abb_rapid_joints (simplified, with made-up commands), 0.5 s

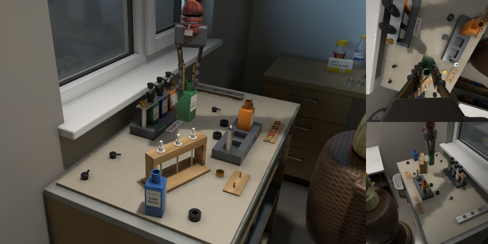R joints -40 14 16 83 0 66 85, 495 391 260, 1 1 -100, -71 -70 -1, 21. Torso joints 165. Base. Camera -242 1075 655, 66 -59 -47, -66 -75 3
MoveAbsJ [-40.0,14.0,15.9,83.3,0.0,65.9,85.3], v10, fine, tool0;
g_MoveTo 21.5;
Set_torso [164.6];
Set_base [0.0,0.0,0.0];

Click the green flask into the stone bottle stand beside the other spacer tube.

MoveAbsJ [-37.2,-4.2,20.1,102.6,-0.2,61.0,80.0], v300, fine, tool0;
g_MoveTo 12.3;
